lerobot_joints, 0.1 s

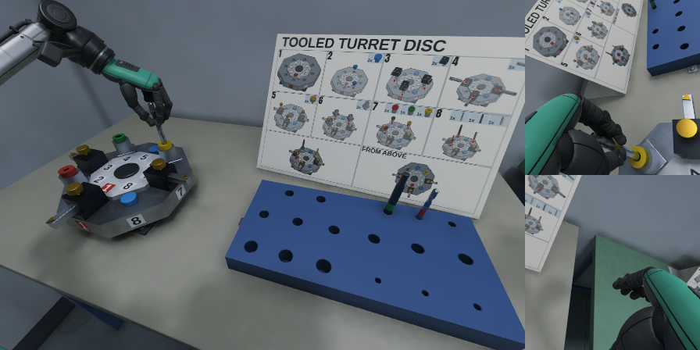R joints 108 87 -49 118 84 -112 48, 373 -401 306, 0 1 -100, 90 -43 0, 96, tips 15 -12 123, 21 106 124, 4 106 125, -13 107 122, -28 104 102. L joints 100 69 -72 68 115 -87 -58, 541 423 159, 3 0 -100, -49 87 -1, 3, tips 16 -37 124, 24 -52 125, 6 -57 125, -10 -42 57, -22 -41 52. Torso joints 222. Base. Head 17 32. Camera 152 26 388, 72 25 -64, 29 -96 -4
{"right_j1.pos": 108.0, "right_j2.pos": 87.4, "right_j3.pos": -49.0, "right_j4.pos": 118.5, "right_j5.pos": 83.6, "right_j6.pos": -112.0, "right_j7.pos": 48.2, "right_grip.pos": 100, "right_thumb_x.pos": 15.0, "right_thumb_y.pos": -12.0, "right_thumb_z.pos": 123.1, "right_index_x.pos": 21.1, "right_index_y.pos": 105.6, "right_index_z.pos": 124.2, "right_middle_x.pos": 4.0, "right_middle_y.pos": 106.3, "right_middle_z.pos": 125.3, "right_ring_x.pos": -12.5, "right_ring_y.pos": 106.7, "right_ring_z.pos": 121.6, "right_little_x.pos": -28.1, "right_little_y.pos": 104.4, "right_little_z.pos": 102.2, "left_j1.pos": 99.8, "left_j2.pos": 68.9, "left_j3.pos": -72.1, "left_j4.pos": 68.4, "left_j5.pos": 115.3, "left_j6.pos": -87.2, "left_j7.pos": -58.2, "left_grip.pos": 3, "left_thumb_x.pos": 16.1, "left_thumb_y.pos": -36.5, "left_thumb_z.pos": 124.1, "left_index_x.pos": 24.0, "left_index_y.pos": -52.1, "left_index_z.pos": 125.0, "left_middle_x.pos": 6.0, "left_middle_y.pos": -56.6, "left_middle_z.pos": 125.3, "left_ring_x.pos": -10.4, "left_ring_y.pos": -42.5, "left_ring_z.pos": 57.2, "left_little_x.pos": -21.8, "left_little_y.pos": -41.2, "left_little_z.pos": 52.0, "t1.pos": 222.1, "forward.pos": 0.0, "left.pos": 0.0, "turn_left.pos": 0.0, "pan.pos": 17.2, "tilt.pos": 31.8}

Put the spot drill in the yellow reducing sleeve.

{"right_j1.pos": 108.0, "right_j2.pos": 87.4, "right_j3.pos": -49.0, "right_j4.pos": 118.5, "right_j5.pos": 83.7, "right_j6.pos": -112.0, "right_j7.pos": 48.2, "right_grip.pos": 100, "right_thumb_x.pos": 14.9, "right_thumb_y.pos": -12.0, "right_thumb_z.pos": 123.1, "right_index_x.pos": 21.1, "right_index_y.pos": 105.6, "right_index_z.pos": 124.3, "right_middle_x.pos": 3.9, "right_middle_y.pos": 106.3, "right_middle_z.pos": 125.3, "right_ring_x.pos": -12.6, "right_ring_y.pos": 106.7, "right_ring_z.pos": 121.6, "right_little_x.pos": -28.1, "right_little_y.pos": 104.3, "right_little_z.pos": 102.2, "left_j1.pos": 99.1, "left_j2.pos": 69.2, "left_j3.pos": -72.1, "left_j4.pos": 69.0, "left_j5.pos": 115.5, "left_j6.pos": -86.5, "left_j7.pos": -58.4, "left_grip.pos": 0, "left_thumb_x.pos": 14.1, "left_thumb_y.pos": -42.5, "left_thumb_z.pos": 122.1, "left_index_x.pos": 23.7, "left_index_y.pos": -51.1, "left_index_z.pos": 124.7, "left_middle_x.pos": 6.1, "left_middle_y.pos": -51.4, "left_middle_z.pos": 123.0, "left_ring_x.pos": -10.5, "left_ring_y.pos": -42.6, "left_ring_z.pos": 56.9, "left_little_x.pos": -21.2, "left_little_y.pos": -40.8, "left_little_z.pos": 52.7, "t1.pos": 222.1, "forward.pos": 0.0, "left.pos": 0.0, "turn_left.pos": 0.0, "pan.pos": 17.1, "tilt.pos": 31.8}
